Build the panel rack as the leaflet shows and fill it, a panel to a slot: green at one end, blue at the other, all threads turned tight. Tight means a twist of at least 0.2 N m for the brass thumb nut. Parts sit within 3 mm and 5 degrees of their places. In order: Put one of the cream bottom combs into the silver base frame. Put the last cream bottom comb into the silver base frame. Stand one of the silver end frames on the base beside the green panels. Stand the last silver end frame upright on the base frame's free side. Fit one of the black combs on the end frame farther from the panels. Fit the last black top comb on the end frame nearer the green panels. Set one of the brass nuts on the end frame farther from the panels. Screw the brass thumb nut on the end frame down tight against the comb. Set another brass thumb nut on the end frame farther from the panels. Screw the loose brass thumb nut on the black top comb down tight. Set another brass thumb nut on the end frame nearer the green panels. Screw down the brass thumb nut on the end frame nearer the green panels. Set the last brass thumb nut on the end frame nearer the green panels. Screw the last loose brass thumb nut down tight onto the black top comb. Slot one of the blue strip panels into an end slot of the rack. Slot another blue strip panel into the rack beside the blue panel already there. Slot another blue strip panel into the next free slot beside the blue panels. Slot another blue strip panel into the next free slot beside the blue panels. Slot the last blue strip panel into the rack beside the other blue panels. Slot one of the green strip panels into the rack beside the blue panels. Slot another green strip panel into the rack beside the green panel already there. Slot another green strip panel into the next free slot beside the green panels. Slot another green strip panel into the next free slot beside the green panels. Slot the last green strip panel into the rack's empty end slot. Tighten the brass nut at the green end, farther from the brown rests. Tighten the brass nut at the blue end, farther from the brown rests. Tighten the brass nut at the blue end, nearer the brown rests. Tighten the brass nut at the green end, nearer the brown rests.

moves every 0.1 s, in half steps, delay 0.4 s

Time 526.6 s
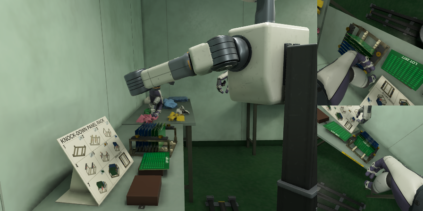C509 R601536607500600500400500509011t515534624i523560625m506560625r490540566l478539559e700491577 L490560562460584463461448424011t515466624i524441625m506440625r490460566l479461559e479509485

L534600443493564524500
L557594442478552529500
L582582444465536534500
L595570446458522544500
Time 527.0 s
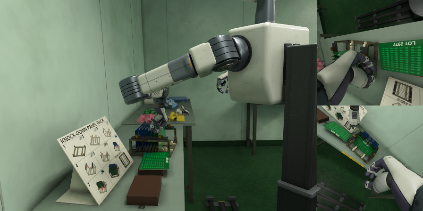C509 R601536607500600500400500509011t515534624i523560625m506560625r490540566l478539559e700491577 L490581554436577499435446447011t515466624i524441625m506440625r490460566l479461559e476515471

L597566450459514549500
L588568453464510553500
L557564466478506546500
L528558480491502535500
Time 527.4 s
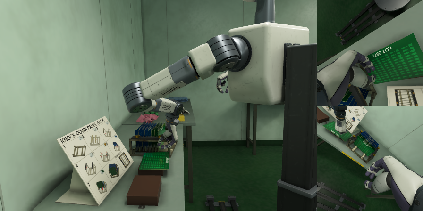C509 R600536607500600500400500509011t515534624i523560625m506560625r490540566l478539559e700491577 L501598542423564510436426480011t515466624i524441625m506440625r490460566l479461559e479523470

L507536493498500521500
hold
hold
L500500500
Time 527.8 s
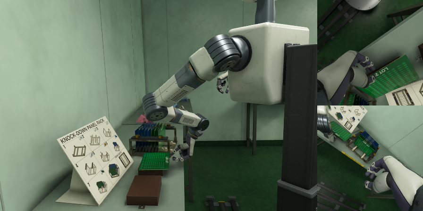C509 R601536607500600500400500509011t515534624i523560625m506560625r490540566l478539559e700491577 L516610534407536505464407501011t515466624i524441625m506440625r490460566l479461559e495535487

hold
L492500502t500504500i500496500m500497500
L479500503
L469502503
L467502502
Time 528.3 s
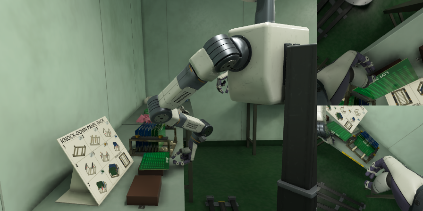C509 R601536607500600500400500509011t515534624i523560625m506560625r490540566l478539559e700491577 L516613534405531505470405501011t515466624i524441625m506440625r490460566l479461559e499538489

L476502500498502499500
L487500501
L497500501
hold
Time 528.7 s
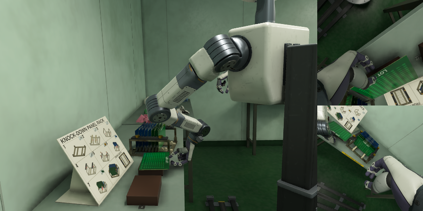C509 R601536607500600500400500509011t515534624i523560625m506560625r490540566l478539559e700491577 L512613534405531505469405501018t515470624i524437625m506437625r490460566l479461559e498537488

hold
Lt500496501i500504501m500505500
hold
Lt500496500i500505500m500505500
Lt500494500i500507500m500506500
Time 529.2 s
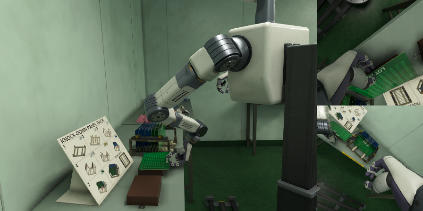C509 R601536607500600500400500509011t515534624i523560625m506560625r490540566l478539559e700491577 L509613534405531505469405502018t515470624i524437625m506437625r490460566l479461559e496536487

Lt500494500i500507500m500505500
Li500507500m500506500
Lt500494500
Lt500494498i499504498m500502498
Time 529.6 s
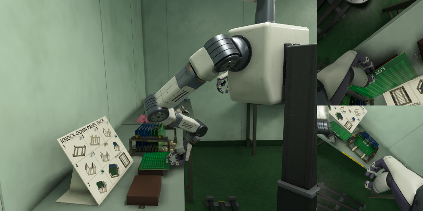C509 R601536607500600500400500509011t515534624i523560625m506560625r490540566l478539559e700491577 L509613534405531505469405502009t515466625i524441626m507442626r490460566l479461559e496536487

Lt501486494i498507496m499505496r500500498l500499498
Lt502479490i497510495m499509494r500500497l501500497
L497486501500500493500i497511496m499510495r500500497l501499497e485484497
L494458501499500477500i497511496r500500497l501499497e459464482
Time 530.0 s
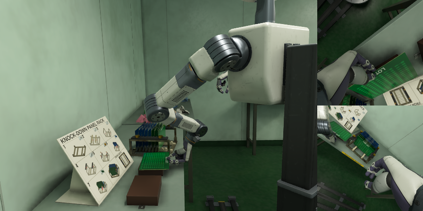C509 R601536607500600500400500509011t515534624i523560625m506560625r490540566l478539559e700491577 L509613534405531505469405502000t515461625i525447626m507447626r490460566l479461559e496537487

L486432500498498460500t502481492r500500497e435446463
L476416500496498449500r500500497l500500498
L466412501496500442500r500499497l500500498
L459420503497500440500
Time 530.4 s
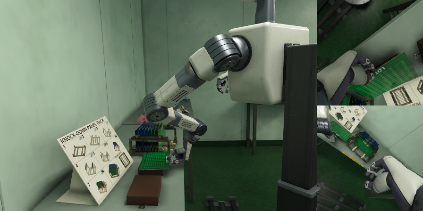C509 R601536607500600500400500509011t515534624i523560625m506560625r490540566l478539559e700491577 L509612534406534505466406502000t515459624i524448626m507447625r490460563l479460556e495536487

L452428503496500439500r500499497l500499498
L446434504496500439500
L444434508499494441500
L446430512499484444500r500499499l500499499
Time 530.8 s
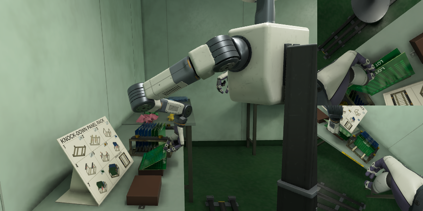C509 R601536607500600500400500509011t515534624i523560625m506560625r490540566l478539559e700492577 L505597534424565504435424504000t515459624i524448626m507448625r490459559l479460554e482524477

L460426519502466455500
L484424528503442471500
L502424533503426485500e492478487
L508424534502420489500e490472486
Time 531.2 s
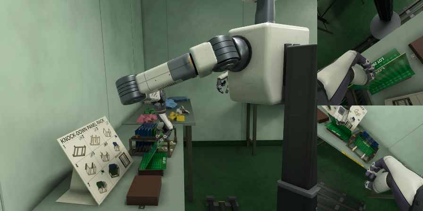C509 R601536607500600500400500509011t515534624i523560625m506560625r490540566l478539559e700492576 L496584535457590502410457503000t515460624i524449626m507448625r490459557l478459552e474514464

L510430536504420491500
L511436541506418492500
L513446548507418493500
L515454556509420494500
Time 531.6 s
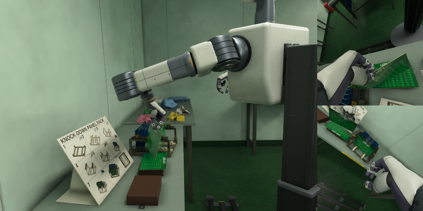C509 R601536607500600500400500509011t515534624i523560625m506560625r490540566l478539559e700492577 L493569540476597491410475464000t515460624i524449626m507448625r490458556l478458551e472510460

L519464564509420494500
L522472571509420497500
L523476573511418498500
L523480573511418498500
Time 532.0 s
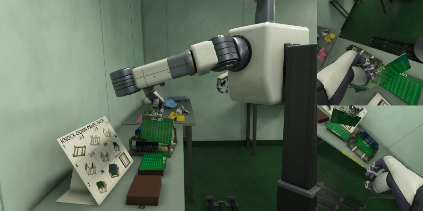C509 R601536607500600500400500509011t515534624i523560625m506560625r490540566l478539559e700491577 L496557549489598485442482421000t515460624i524449626m507448625r490458556l478458551e470506458

L524484572510418500500e520502570
L525490573511418502500e529504582
L526494576511418505500
L527500577511418505500
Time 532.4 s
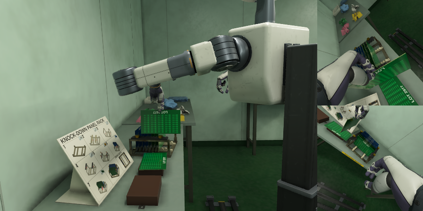C509 R601536607500600500400500509011t515534624i523560625m506560625r490540566l478539559e700491577 L500552563499599489493489401000t515460624i524449626m507448625r490458556l478458551e472506465

L526502576508418506500
L526504576507418507500
L526504576506420509500t503480492r500499499e594498615
L527506574503422509500e608490612
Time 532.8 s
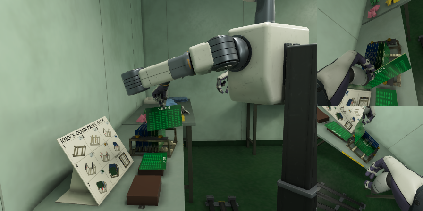C509 R601536607500600500400500509011t515534624i523560625m506560625r490540566l478539559e700491577 L505550578502600497547496412000t515460624i524449626m507448625r490458556l478458551e477508481

L523510562503432509500
L517522543502452508500
L508524524499472504500
L502514508499488502500
